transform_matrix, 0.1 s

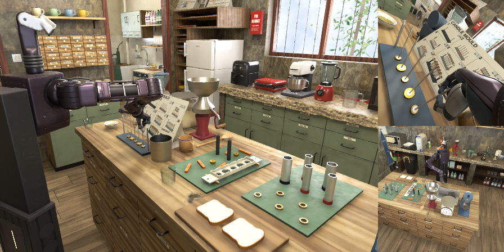R 549 -109 1031, 9 1 -100, 99 9 9, 0, tips 15 31 91, 16 45 92, 5 37 56, -9 34 50, -18 34 45. Base. Camera -585 -987 1537, 84 43 -33, 46 -89 -1
matrix: -0.087 0.992 0.087 0.549 0.996 0.087 0.011 -0.109 0.003 0.088 -0.996 1.031; gripper: 0.000; thumb: 0.015 0.031 0.091; index: 0.016 0.045 0.092; middle: 0.005 0.037 0.056; ring: -0.009 0.034 0.050; little: -0.018 0.034 0.045
base: 0.000 0.000 0.000

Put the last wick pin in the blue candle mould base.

matrix: -0.088 0.992 0.087 0.549 0.996 0.087 0.011 -0.109 0.003 0.088 -0.996 1.052; gripper: 0.005; thumb: 0.015 0.025 0.091; index: 0.016 0.052 0.092; middle: 0.005 0.037 0.058; ring: -0.009 0.034 0.051; little: -0.018 0.034 0.046
